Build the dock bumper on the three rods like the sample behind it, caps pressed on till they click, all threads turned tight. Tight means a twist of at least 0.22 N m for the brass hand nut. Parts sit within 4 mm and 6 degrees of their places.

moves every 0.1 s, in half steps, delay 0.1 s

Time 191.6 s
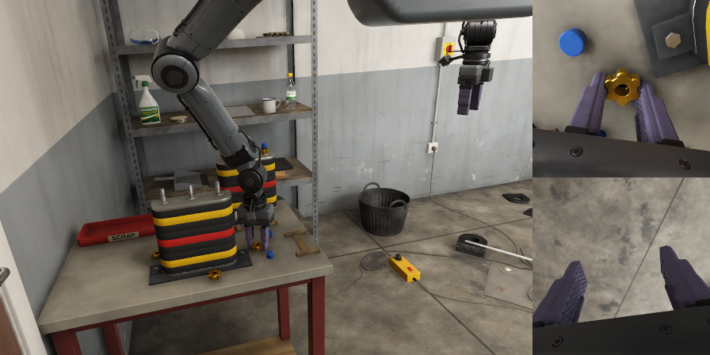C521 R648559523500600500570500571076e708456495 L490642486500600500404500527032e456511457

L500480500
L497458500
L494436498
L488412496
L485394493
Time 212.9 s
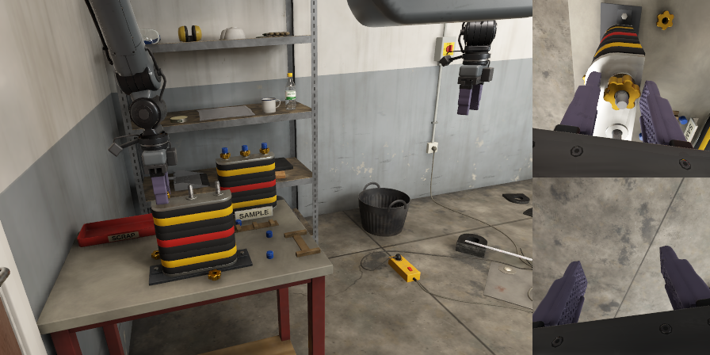C521 R648559523500600500570500571076e708456495 L435590462500600500463500593042e434456424

L500500500500386500500
L500500500500386500500
L500500500500386500500
L500500500500386500500
L500500500500386500500
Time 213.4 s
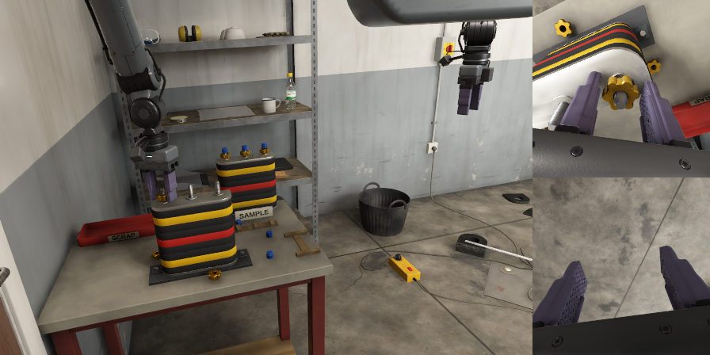C521 R648559523500600500570500571076e708456495 L435590462500600500401500510042e434456424

L500500500500388500460
L500500500500388500460
L500500500501396498460
L500500500501442498464
L500500500500496500500
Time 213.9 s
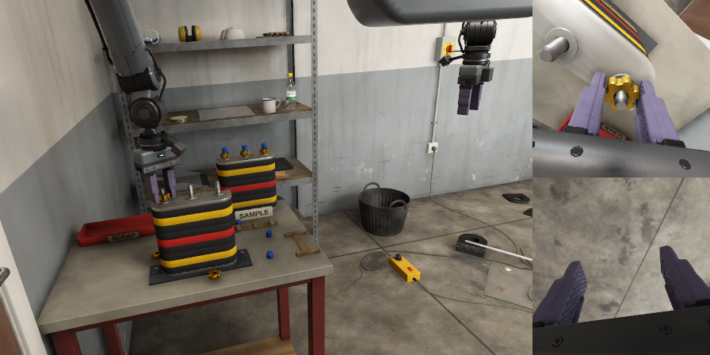C521 R648559523500600500570500571076e708456495 L435590462500600500437500422033e434456423

L500500500500546500500
L500500500500582500500
L500500500500602500500
L500500500500610500500
L500500500500614500500
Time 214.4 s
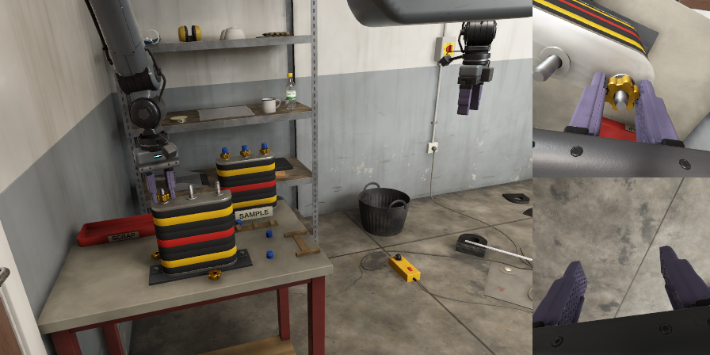C521 R648559523500600500570500571076e708456495 L435590462500600500403500474032e434456424

L500500500500614500500e499502494
L500500500500614500500
L500500500500614500500
L500500500500614500500
L500500500500614500500
